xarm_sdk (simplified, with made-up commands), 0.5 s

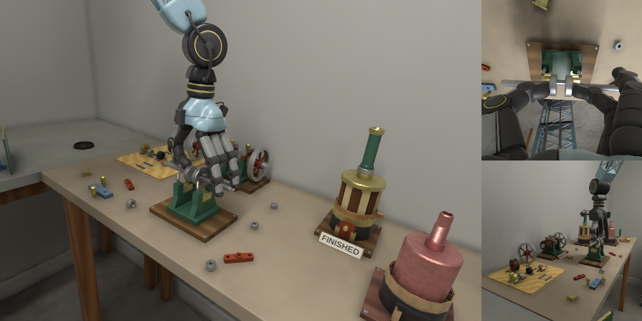R 579 -147 985, -4 2 -100, -20 -98 -1, 34, tips 0 -31 158, 30 95 176, 0 26 160, -30 96 176. Base. Camera 68 -464 1253, 87 35 -36, 40 -91 9
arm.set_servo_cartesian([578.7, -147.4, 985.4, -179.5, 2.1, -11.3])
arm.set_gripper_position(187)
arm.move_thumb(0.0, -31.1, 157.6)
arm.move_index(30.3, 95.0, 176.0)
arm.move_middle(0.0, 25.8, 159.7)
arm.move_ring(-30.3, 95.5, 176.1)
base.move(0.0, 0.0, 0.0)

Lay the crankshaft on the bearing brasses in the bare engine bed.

arm.set_servo_cartesian([577.7, -147.8, 977.2, -179.5, 2.3, -11.6])
arm.set_gripper_position(107)
arm.move_thumb(0.0, -24.0, 154.8)
arm.move_index(30.3, 94.6, 176.2)
arm.move_middle(0.0, 14.7, 155.0)
arm.move_ring(-30.3, 96.0, 176.0)
base.move(0.1, 0.0, 0.0)
